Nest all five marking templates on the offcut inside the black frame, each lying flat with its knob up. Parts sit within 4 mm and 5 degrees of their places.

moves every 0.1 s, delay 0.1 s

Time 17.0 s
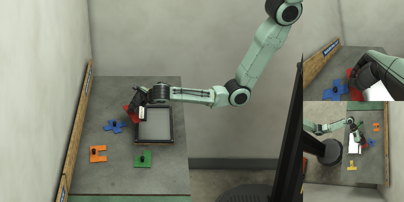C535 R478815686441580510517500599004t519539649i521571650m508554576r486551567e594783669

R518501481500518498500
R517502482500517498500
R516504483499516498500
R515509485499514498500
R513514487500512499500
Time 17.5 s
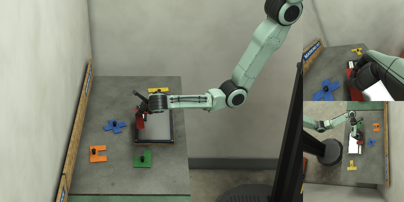C535 R488816678447581526545501589004t519539649i521571650m508554576r486551567e588779662

R508518492500508499500
R503519496
R501516499
R500511500
R500506500
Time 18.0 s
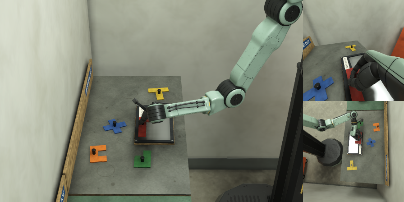C535 R492825675451581533556500583004t519539649i521571650m508554576r486551567e585778660

R500503500
hold
hold
hold
R501502501499500500500
R502504502
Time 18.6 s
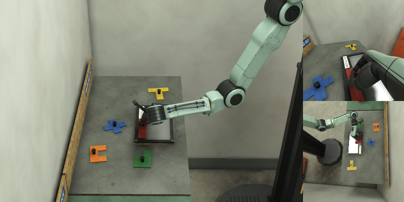C535 R491826675451581532556500583004t519539649i521571650m508554576r486551567e585777660

R501505501
R500504500
R500504500
R500504500
R500503500
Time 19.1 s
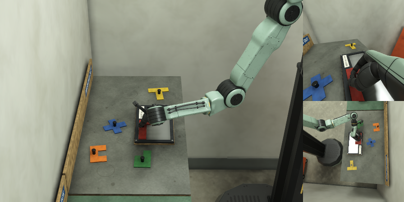C535 R492829675451581532556501583004t519539649i521571650m508554576r486551567e586778660

R500502500
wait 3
Rt501505499i501495499
R500500500t499500500i500499500
Rt500499500i500501500
R500499500
Rt500499500i500501500
R500498500i500501500
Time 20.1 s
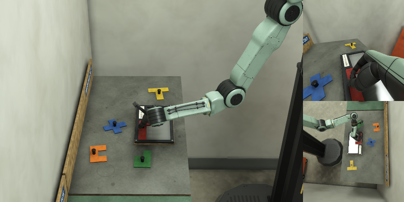C535 R492830675451581531556501583007t519538649i521573650m508554576r486551567e585778660

R500494500t500495500i499505500m500500501r500500501
R499490501500499500500t500496500m500500502r500498506
R493485502500497500500t500498500m500499508r500499506
R484481504500496500500m500499505r500499506
R472483506500493501500m499499508r500499506
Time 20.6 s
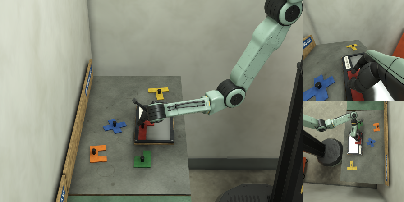C535 R491825675451581531554501584013t519534649i520578650m508553579r486550572e586778660

R463489508501490501500m499500506r500499506
R459494509501489501500t501498500i500502500m500500506r500499504
R460499509501489501500
R464503508501490501500m500500502
R469505506501492501500t500499500
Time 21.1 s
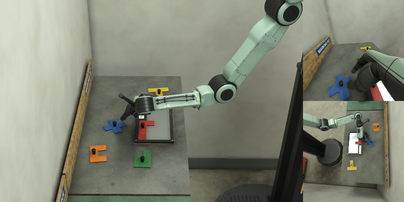C535 R471820679445581522539501592014t520533649i520580651m508552589r487548579e576772661

R477507505500494502500
R484509503500495501500
R491510502500497501500
R496508501
R499505500500499500500
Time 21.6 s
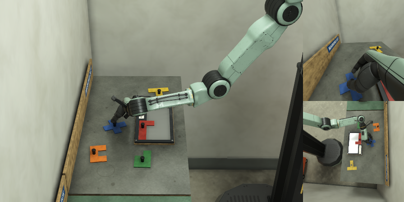C535 R459824681442580517529500596015t520532649i520580651m508552589r487548579e569768662

R500503500
hold
hold
hold
R500505500
R500509500
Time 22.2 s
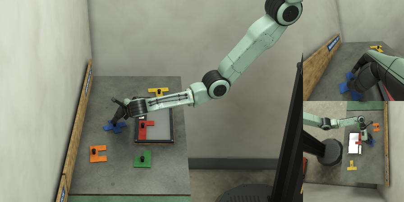C535 R459826681442580517528500596015t520532649i520580651m508552589r487548579e569767662

R500511500
R500510500t500502500i500497500
R501508500t500506500i501493500
R501506500
Rt500505500i501493500
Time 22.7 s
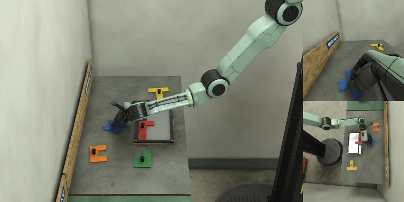C535 R459831681442580517528500596011t520534649i521577651m508552589r487548579e568766661

Rt499505500i500493500
Ri500493500
Rt500503499i500496498m500500499
Rt501505498i501494497m500500496r500500497
Rt501506498i501495498r500500496
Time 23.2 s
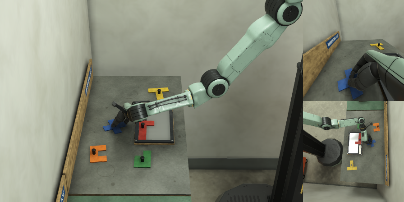C535 R459832681442580517528500596005t519538649i521571651m508552589r487548579e567766661

Rm500500496
Rt501505499m500500496r500500497
R500498500i501495498m500500496r500500497
R500495500
R500490500m500500497r500501498
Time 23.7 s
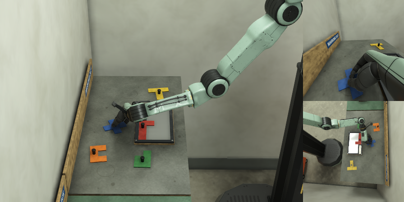C535 R459832681442580517528500596004t520538649i521571651m508553583r487548574e568766661

R500487500
R500487500
R500489500
R500492500
R500495500
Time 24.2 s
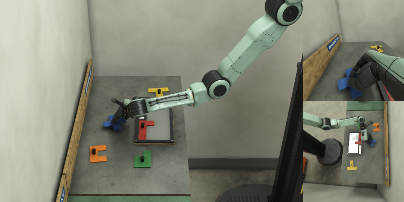C535 R459826681442580517528500596005t520538649i522571650m508553580r487549572e569768662

hold
R500499500
hold
hold
R501493500
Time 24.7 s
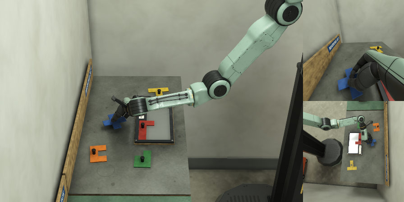C535 R459825681442580517528500596005t520538649i522571650m508553580r487549572e569768662

R502486501500499501500
R507482502500495501500
R513481504500492500500
R518485506500489500500
R522492508499485500500
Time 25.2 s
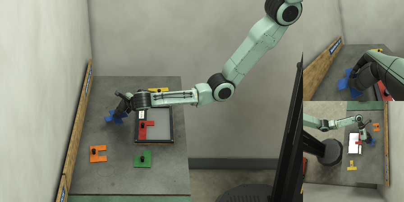C535 R462817682441580513521500598005t520538649i522571650m508553580r487549572e576773664

R525497508499483500500
R527499509500482500500
R527500509500481501500
R527500509500481501500
R527500509500482500500
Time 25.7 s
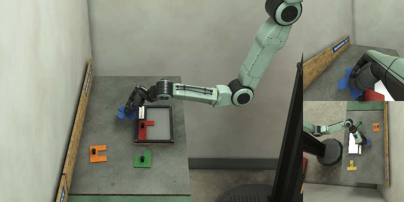C535 R476815685440580492489502599005t520538649i522571650m508553580r487549572e601785673

R527500509499482500500
R527500509499481500500
R527500509500481500500
R527500509500481500500
R527501509499481500500
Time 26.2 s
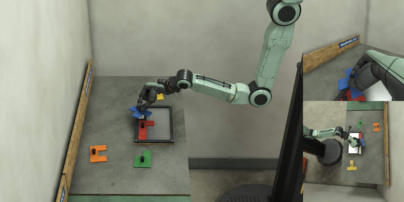C535 R491815690447580471455502589005t520538649i522571650m508553580r487549572e622790678

R526501509499481499500
R524502508500482499500
R521505506500484500500
R519510505500486500500
R514514504500489500500
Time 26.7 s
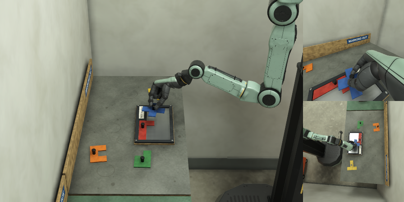C535 R505816693461580454427504568005t520538649i522571650m508553580r487549572e633790677

R508519502500494499500
R503519501
R501515500
R500509500500500500500
R500505500t501506498i500496499r500501499
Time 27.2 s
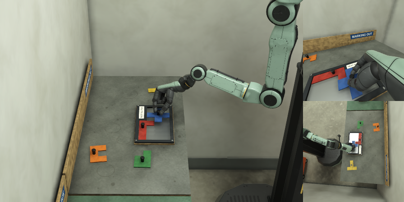C535 R510825694466580450420504560005t520538649i522571650m508553580r487549572e635790676

hold
hold
R500500500
hold
hold
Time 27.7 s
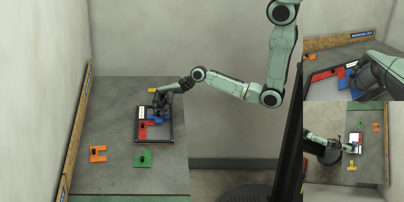C535 R510826694466580450420504560004t520539648i521572650m508553580r487550571e635790676

R501501500502500503500
R501502499504500505500
R501503499
R500504500
R500505500
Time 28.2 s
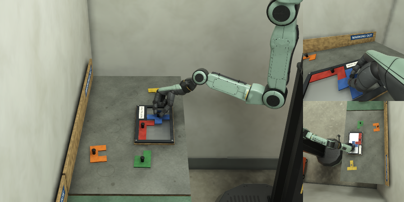C535 R510827694463580453420498560004t520539648i521572650m508553580r487550571e637790675

R500504500500499500500
R500503499
R500502500
R500501500
R500501500
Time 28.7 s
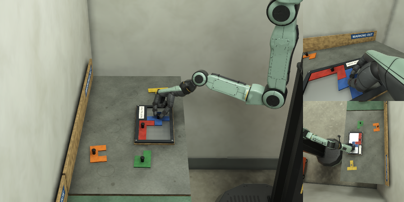C535 R510830694463580453420498560004t520539648i521572650m508553580r487550571e637790675

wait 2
Rt500503499i501496499
R500499500t500501500i500499500
Rt500499500i500501500
R500499500
R500499500t500499500i500501500
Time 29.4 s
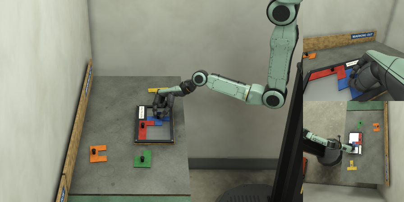C535 R510830694463580453420498560006t520537648i521573651m508553580r487550571e637790675

R500497500
R500493500t500497500i499503500
R500489498i499504500
R497484489500497500500i499505500m500500502r500499502
R494481479500492500500m500499504r500499505
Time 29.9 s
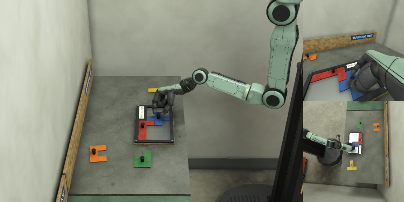C535 R509826693464580453419498559011t520534648i521576651m508553580r487550571e637790675

R490484467500488500500m500498505r500499506
R487491457500485500500m500498504r500499505
R485496452499483500500t500498500i500502499m500500503r500499503
R485499450499482499500m500500503r500500502
R485499448500482500500m500501502
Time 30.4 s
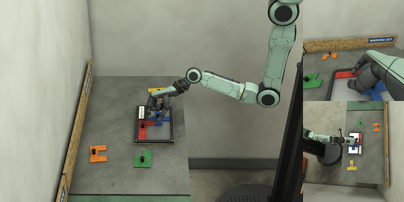C535 R504820671477580445407499536012t520533648i520579650m508551586r487548578e631790678

R485499448499482500500i500501500m500501502r500500501
R485500449499482500500
R485500449500483500500m500501502
R485500450500483500500
R486501453499484500500
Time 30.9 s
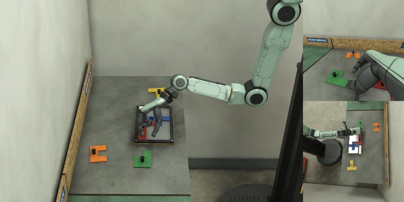C535 R497820643497581441400499504015t519532648i521581650m508552589r487548580e616789678

R488502459499486500500
R489504465500488500500
R492507473500491500500
R494509480499494500500
R496510488499496500500
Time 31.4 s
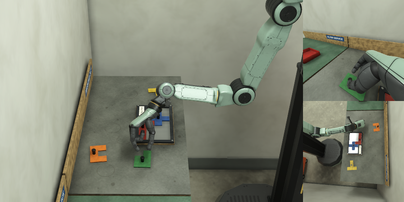C535 R492822623511581442402500481015t519532648i521581650m508552590r487548580e601785675

R498509495500498500500
R499506499
R500503500
hold
hold
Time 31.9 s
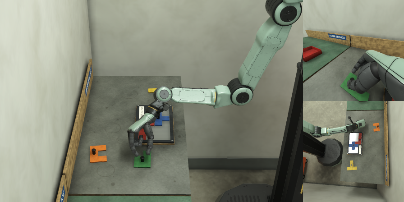C535 R491826621513580442402500478015t519532648i521581650m508552590r487548580e598785674

hold
R500505500
R500510500
R500511500
R499510501t500501500
R500508501t500504500i500497500
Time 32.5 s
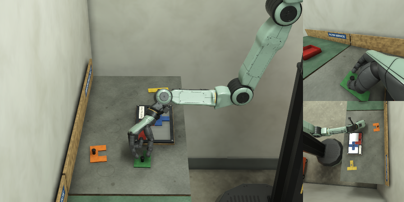C535 R491829621513580442402500478015t519532648i521581650m508552590r487548580e598785674

R500506500
Rt500504500i500496500
Rt500503500i500496500
Rt500503500
Rt500503500i501496500
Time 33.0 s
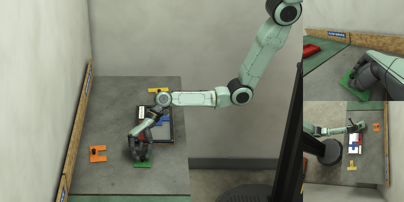C535 R491832621513580442402500478008t520537648i521577650m508552590r487548580e598785674

Rt500503500i501496500
Rt500503500
Rt500502499i500498499m500500499
Rt500505498i500495498m500500497r500500498
R500498500t501508497i501492497m500499496r500500496
